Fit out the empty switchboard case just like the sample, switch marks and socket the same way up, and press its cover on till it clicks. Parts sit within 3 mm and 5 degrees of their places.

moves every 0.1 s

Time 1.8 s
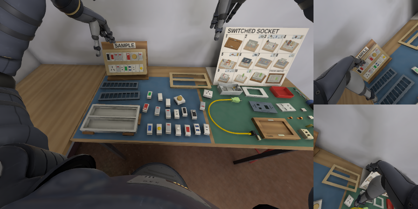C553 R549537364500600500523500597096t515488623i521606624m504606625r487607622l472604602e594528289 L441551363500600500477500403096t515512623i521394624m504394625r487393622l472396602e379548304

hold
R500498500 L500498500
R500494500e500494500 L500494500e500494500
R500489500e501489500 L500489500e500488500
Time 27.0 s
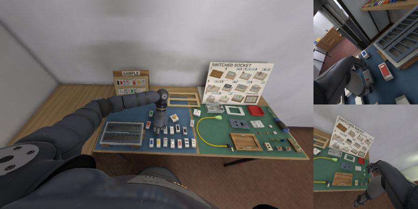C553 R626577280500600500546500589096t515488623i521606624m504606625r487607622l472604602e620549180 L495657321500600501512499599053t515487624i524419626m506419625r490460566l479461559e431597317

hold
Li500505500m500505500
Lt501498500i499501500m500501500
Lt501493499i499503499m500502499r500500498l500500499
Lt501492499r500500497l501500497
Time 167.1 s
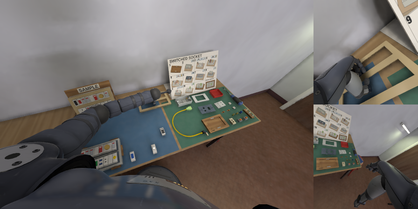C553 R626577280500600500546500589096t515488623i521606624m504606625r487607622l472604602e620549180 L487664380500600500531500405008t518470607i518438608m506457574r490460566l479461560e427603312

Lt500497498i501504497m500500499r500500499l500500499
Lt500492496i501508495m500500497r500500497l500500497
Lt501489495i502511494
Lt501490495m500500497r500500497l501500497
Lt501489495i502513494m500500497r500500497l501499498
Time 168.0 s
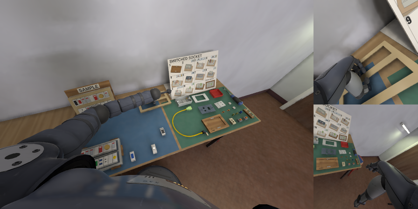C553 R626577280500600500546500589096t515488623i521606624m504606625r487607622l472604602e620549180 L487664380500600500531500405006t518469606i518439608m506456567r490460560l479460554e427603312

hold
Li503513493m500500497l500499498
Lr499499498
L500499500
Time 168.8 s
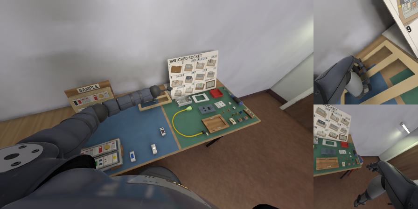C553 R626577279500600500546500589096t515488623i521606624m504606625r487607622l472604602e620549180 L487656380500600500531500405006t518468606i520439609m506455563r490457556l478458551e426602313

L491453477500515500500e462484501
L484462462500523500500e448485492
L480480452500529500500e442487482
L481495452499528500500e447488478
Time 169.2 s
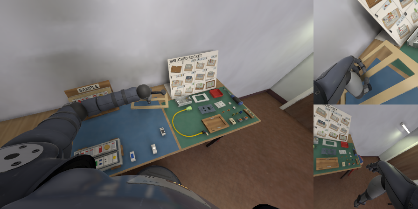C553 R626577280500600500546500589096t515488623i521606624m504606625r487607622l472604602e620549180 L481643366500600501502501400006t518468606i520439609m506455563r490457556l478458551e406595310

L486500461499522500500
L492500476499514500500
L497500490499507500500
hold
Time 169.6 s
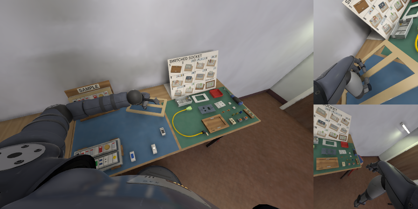C553 R626577280500600500546500589096t515488623i521606624m504606625r487607622l472604602e620549180 L477643355500600500479500402006t518468606i520439609m506455563r490457556l478458551e395592304

L500501500
hold
hold
B499500501
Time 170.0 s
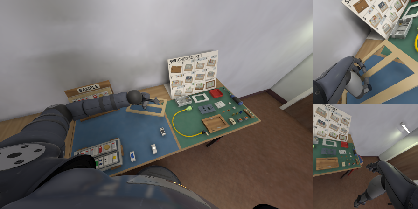C553 R626577280500600500546500589096t515488623i521606624m504606625r487607622l472604602e620549180 L477643355500600500479500402006t518468606i520439609m506455563r490457556l478458551e395592304

B495500507
B487500520
R499499499 B476499535
R497498498 L497498497 B467499548
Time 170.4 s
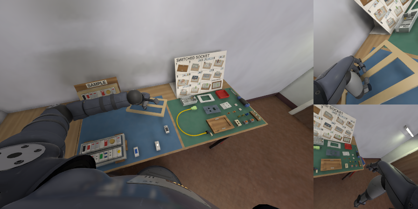C553 R626577279500600500546500589096t515488623i521606624m504606625r487607622l472604602e619549178 L477643354500600499479499402006t518468606i520439609m506455563r490457556l478458551e396592307

B460498557
B454497565
R500500500 L500499499 B450497572
B449497573
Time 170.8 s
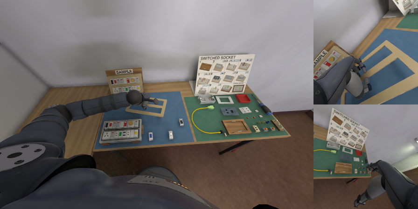C553 R626577280500600500546500589096t515488623i521606624m504606625r487607622l472604602e621549180 L477643355500600499479499402006t518468606i520439609m506455563r490457556l478458551e395592304

L500499499 B450497572
Lt501490496i501514491 B453497569
B458497563
L501500501 B464498553
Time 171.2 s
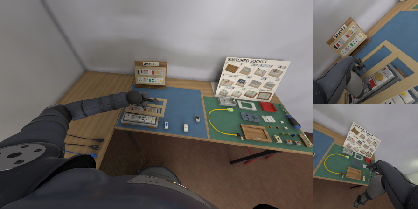C553 R626577280500600500546500589096t515488623i521606624m504606625r487607622l472604602e621549180 L477643355500600500479500402006t518468607i520439609m506455563r490457556l478458551e397592308

R502501501 B472499540
L502500501 B481499526
R502501500 B491499513
R502501501 L503501502
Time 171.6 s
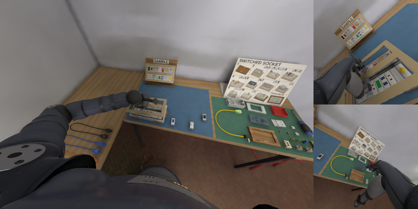C553 R626577280500600500546500589096t515488623i521606624m504606625r487607622l472604602e621549181 L477643355500600500479500402006t518468607i520439609m506455563r490457556l478458551e395592305

hold
hold
hold
hold
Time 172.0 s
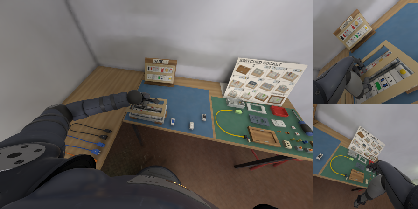C553 R626577280500600500546500589096t515488623i521606624m504606625r487607622l472604602e620549179 L477643355500600500479500402006t518468607i520439609m506455563r490457556l478458551e395593304

hold
hold
hold
hold
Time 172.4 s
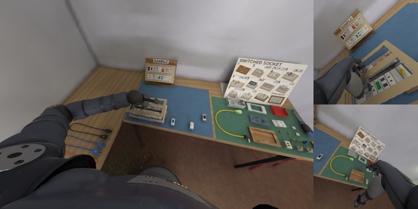C553 R626577280500600500546500589096t515488623i521606624m504606625r487607622l472604602e620549180 L477643355500600500479500402006t518468607i520439609m506455563r490457556l478458551e395593304

hold
L503507502500501500500 B500500500
L506514504
L505512503
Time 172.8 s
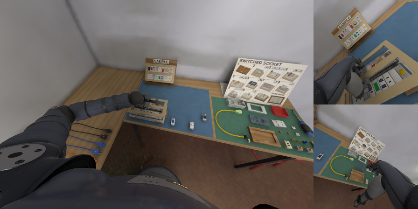C553 R626577280500600500546500589096t515488623i521606624m504606625r487607622l472604602e620549180 L479647356500600499478499402006t518468607i520439609m506455563r490457556l478458551e396594304

L502505502
hold
hold
hold
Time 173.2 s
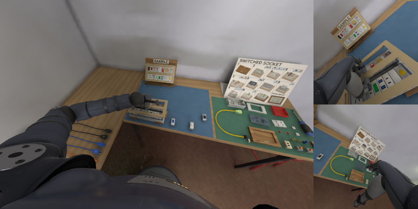C553 R626577280500600500546500589096t515488623i521606624m504606625r487607622l472604602e620549180 L479647356500600500478500402006t518468607i520439609m506455563r490457556l478458551e397595304

L500500500
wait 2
L500504498506500501500t502491496i501513491
L500509496511500502500t502493497i501511492
L500513494512501502500t501494498i501510494
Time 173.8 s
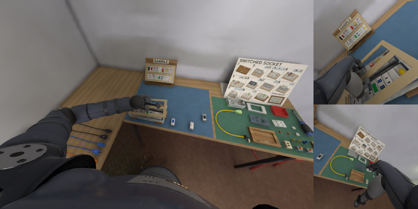C553 R626577280500600500546500589096t515488623i521606624m504606625r487607622l472604602e620549180 L479649356498600507478507403007t520469607i518439608m506455563r490457556l478458551e397597303

L500513496510501502500t499495498i501509495
L500508499506500501500t499496498i501508495
L500503500
Li501507496
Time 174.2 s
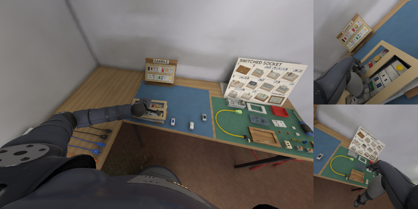C553 R626577280500600500546500589096t515488623i521606624m504606625r487607622l472604602e620549180 L479653355497599517477516404007t520469607i518440608m506455563r490457556l478458551e397599300

hold
Lt499497499
L500501500499503501500
L499502501499506501500
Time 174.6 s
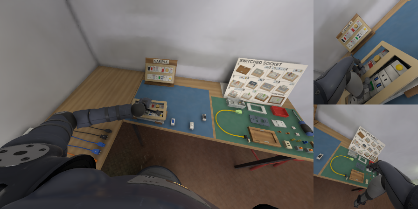C553 R626577280500600500546500589096t515488623i521606624m504606625r487607622l472604602e620549180 L479653355497599517477516404007t519469607i518440608m506455563r490457556l478458551e397599300

L499503501499507501500i501506496
L499503501499507501500
L500504500
L500505500
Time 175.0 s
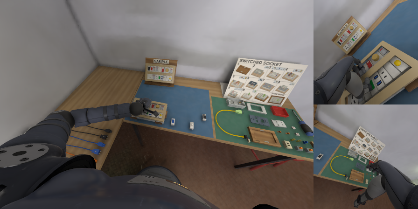C553 R626577280500600500546500589096t515488623i521606624m504606625r487607622l472604602e620549180 L479654356497599515467514407007t519469607i518440608m506455563r490457556l478458551e395598300

L501504501
L501503502
L500503503
L499503503
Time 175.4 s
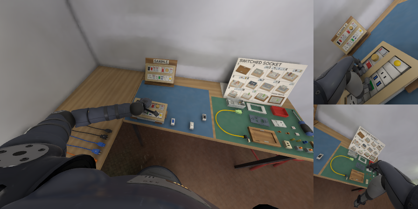C553 R626577280500600500546500589096t515488623i521606624m504606625r487607622l472604602e620549180 L479655356497599515467514407007t519469607i518439608m506455563r490457556l478458551e396598301

L499503501500500500500
L500504499
hold
hold
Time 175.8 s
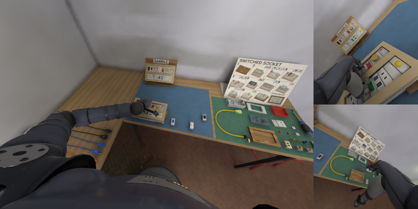C553 R626577280500600500546500589096t515488623i521606624m504606625r487607622l472604602e620549180 L479655357497599516467514407007t519469607i518439608m506455563r490457556l478458551e396598301

hold
Lt500499499i501504498
Lt500500501i500501500
Lt500502500i500499500
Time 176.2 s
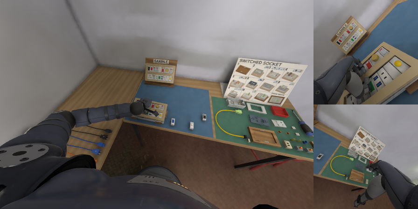C553 R626577280500600500546500589096t515488623i521606624m504606625r487607622l472604602e620549180 L479655357497599515467514407007t519468606i518439609m506455563r490457556l478458551e396598301

Lt500504501i500497500
Lt500506502i499496500
Lt499507502i499495499m500501503r500501502l500501501
Lt499507501m500501507r500504503l501503503
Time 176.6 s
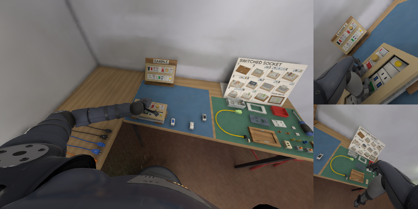C553 R626577280500600500546500589096t515488623i521606624m504606625r487607622l472604602e620549180 L479655357497599515467514407011t518471606i517434608m506455563r490457556l478459551e396598301

Lt499506501m500502507r500501505l501502505
Lt499505501m500500506r500501504
L499503499m500500505r500499505l500500502
L499500498t499505502l500500502
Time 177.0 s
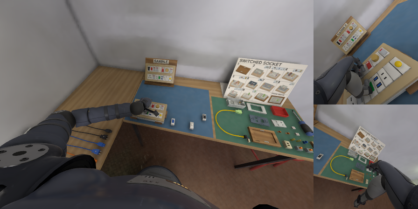C553 R626577280500600500546500589096t515488623i521606624m504606625r487607622l472604602e620549180 L479655357497599515467514407014t517474605i517433607m506457571r490459561l479461556e396598301

L498495498r500500503
L498490499498500500500l500500502e497492505
L499486501494500499500t500498500m500500501r500500502l500500502
L500485502491500498500t501496499r500501501
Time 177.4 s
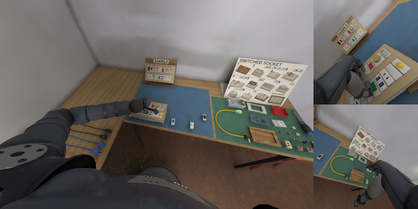C553 R626577280500600500546500589096t515488623i521606624m504606625r487607622l472604602e620549180 L479652356497599513467511406019t516478607i517432607m506457574r490459565l478461558e395595303

L500485502489501497500r500501501l501500502
L500488501491501498500
Lt500499500
L500499500
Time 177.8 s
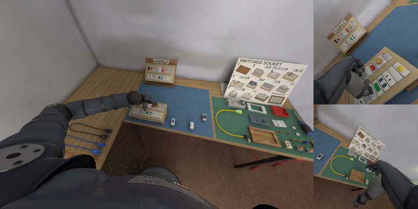C553 R626577280500600500546500589096t515488623i521606624m504606625r487607622l472604602e620549180 L479647356500600500466500406015t517474606i517432607m506457574r490460566l479461560e395591305

hold
hold
Lt504498501i500497502m500500501
Lt525486503i498482508m499499514r500500505l500500501
Lt543467496i501456508m498470546r498490535l499500514
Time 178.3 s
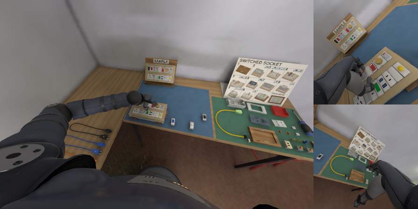C553 R626577280500600500546500589096t515488623i521606624m504606625r487607622l472604602e620549180 L479647356500600500466500406013t533466610i516420614m506457585r490461570l479461561e395591305

Lt543451482i506438493m498418543r494448553l492480539
Lt521444469i509451486m499399512r493404529l481436536
Lt496452468i508474486m500426485r495413499l481423512
Lt487471481i505491492m501470482l488443488
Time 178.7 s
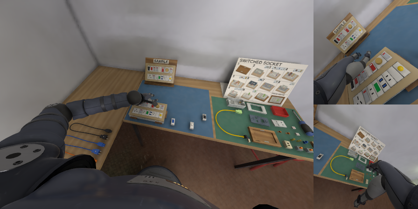C553 R626577280500600500546500589096t515488623i521606624m504606625r487607622l472604602e620549180 L479647356500600500466500406030t564403577i525362603m504354610r483367609l460393598e395591305

Lt493489492i501500500m500494495l498479487
Lt498506505i494522517m499521512r500505504l500497497
Lt495522513i491554527m499568515r502543516l502516509
Lt484535513i493578520m501596482r505586497l511558509
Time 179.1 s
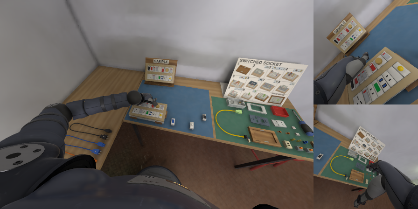C553 R626577280500600500546500589096t515488623i521606624m504606625r487607622l472604602e620549180 L479647356500600500466500406008t557406582i519385620m503382623r484376614l460387594e395591305

Lt472543503i497563506m503575455r506584460l516574479
Lt472537497m502533456r505549451l513554459
Lt481523495i500509498
Lt491509496i500503499m500501493l503502485
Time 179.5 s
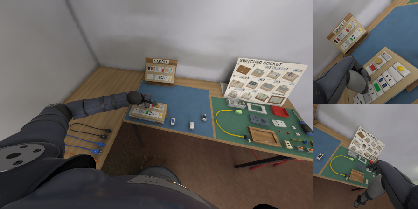C553 R626577280500600500546500589096t515488623i521606624m504606625r487607622l472604602e620549180 L479647356500600500466500406000t526454585i517449626m506456577r490460572l477461563e395591305

Lt494503495r500500494l501500495
L500503499t497502497
L501508498i500501500
L501512497t499500498
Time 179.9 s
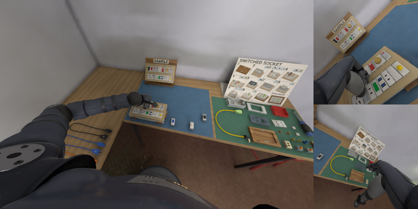C553 R626577280500600500546500589096t515488623i521606624m504606625r487607622l472604602e620549180 L479649356500600500466500406000t522456581i517452625m506457575r490460567l478461560e395592304

L500512498
L500509500
L500506500
L500504500
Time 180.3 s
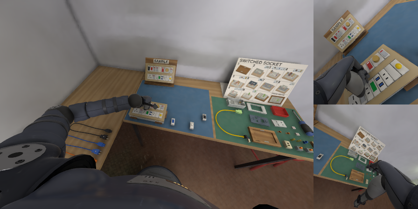C553 R626577280500600500546500589096t515488623i521606624m504606625r487607622l472604602e620549180 L479652356500600500466500406000t521456580i517452624m506457575r490460567l478461560e395594304

hold
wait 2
L499506499
L499510499
L499513499
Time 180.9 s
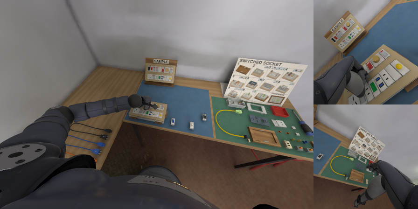C553 R626577280500600500546500589096t515488623i521606624m504606625r487607622l472604602e620549180 L480652357501600501466501406000t521456580i518454624m506457575r490460567l478461560e395594304

L499516498
L499518497
L499519496
L498520495i499492503
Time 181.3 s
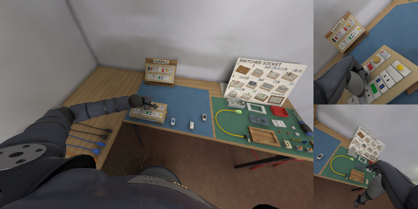C553 R626577280500600500546500589096t515488623i521606624m504606625r487607622l472604602e620549181 L480653358501600502466503406000t521456580i518458622m506457575r490460567l478461560e396595304

L498521494i498491503
Li498490503
hold
Li499492503
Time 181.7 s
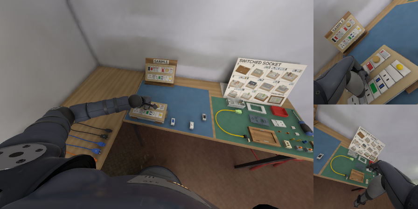C553 R626577280500600500546500589096t515488623i521606624m504606625r487607622l472604602e620549181 L480653358502600502466503406000t521457580i518457623m506457575r490460567l478461560e396595304

Lt500499500i498491503
L499519496
L499514495i498488504
L499507495i498487504
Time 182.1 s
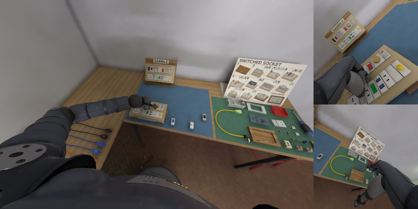C553 R626577280500600500546500589096t515488623i521606624m504606625r487607622l472604602e620549181 L480653358501600502466502406000t521456580i518457623m506457575r490460567l478461560e396595304

L499499496i498486504
L499491498i498487503e498493503
L499485502e498491504
L499484502i500502499e498491504
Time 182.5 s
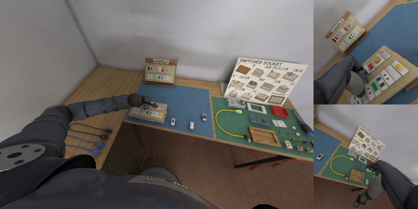C553 R626577280500600500546500589096t515488623i521606624m504606625r487607622l472604602e620549180 L479649356500600500466500406000t521456580i516446626m506457575r490460567l478461560e395592304

L499491501i501506499
hold
hold
hold
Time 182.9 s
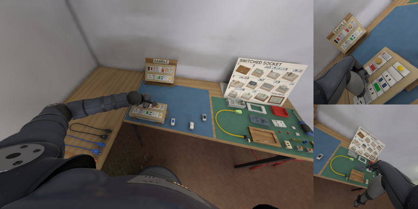C553 R626577280500600500546500589096t515488623i521606624m504606625r487607622l472604602e620549180 L479647356500600500466500406000t521456580i517452625m506457575r490460567l478461560e395591305

Lt500500508i499492503m500500504
Lt498508529i499473505m499495522r500501513l501502505
Lt495532542i501458503m498473543r499491537l500500526
L500500500t495551533i503456498m499448543r497455553l497475546
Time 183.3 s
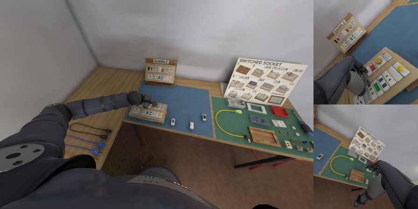C553 R626577280500600500546500589096t515488623i521606624m504606625r487607622l472604602e620549180 L479647356500600500466500406011t519465610i517426629m505451600r490462584l479464569e395591305

Lt496545514i503470496m500449526r498439540l493445539
Lt498527500i503483496m499464507r499450515l494441516
Lt499511498i502493498m500483500r500474500l499464498
Lr500488498l501485494
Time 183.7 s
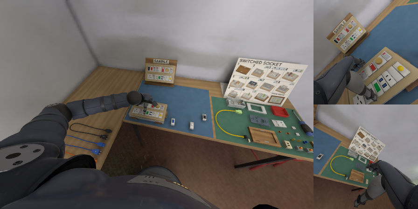C553 R626577280500600500546500589096t515488623i521606624m504606625r487607622l472604602e620549180 L479647356500600500466500406096t515510624i521395624m504396626r488400623l472404606e395591305

L500499500l500492496
L500490500
L499476500
L489462497500498500500
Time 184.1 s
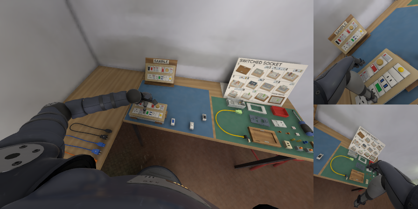C553 R626577280500600500546500589096t515488623i521606624m504606625r487607622l472604602e620549180 L479642356500600500466500406096t515512623i521395624m504394626r487394622l472396603e394590305

L476454493500497500500
L465454490500496500500
L458457488500495500500
L455460487499494500500
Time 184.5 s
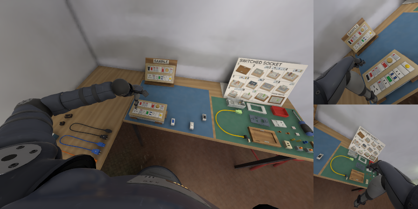C553 R626577280500600500546500589096t515488623i521606624m504606625r487607622l472604602e620549180 L466623353500600501472501404096t515512623i521395624m504394626r488394622l472396602e382579301

L454462487499494500500
L453462487500494500500
L453462486500494500500
L455464487499494500500
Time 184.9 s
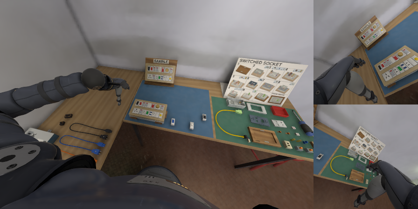C553 R626577280500600500546500589096t515488623i521606624m504606625r487607622l472604602e620549180 L448609348500600501479501402096t515512623i521395624m504394626r488394622l472396602e368563286

L459467488499495501500
L467473491500496501500
L476480493500497500500
L486489496
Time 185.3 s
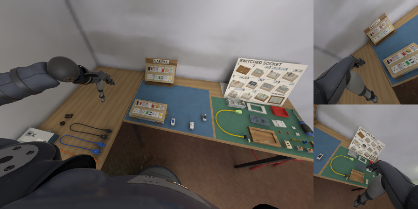C553 R626577280500600500546500589096t515488623i521606624m504606625r487607622l472604602e620549180 L432596343500600501486501401096t515512623i521395624m504394626r488394622l472396602e361551272

L495496499
hold
L500500501
hold
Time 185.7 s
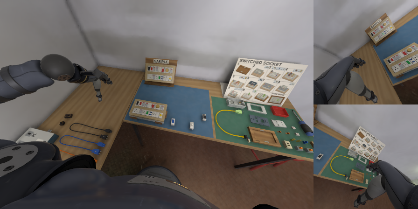C553 R626577280500600500546500589096t515488623i521606624m504606625r487607622l472604602e620549180 L430594342500600500487500401096t515512623i521395624m504394626r488394622l472396602e361550270

hold
hold
hold
hold
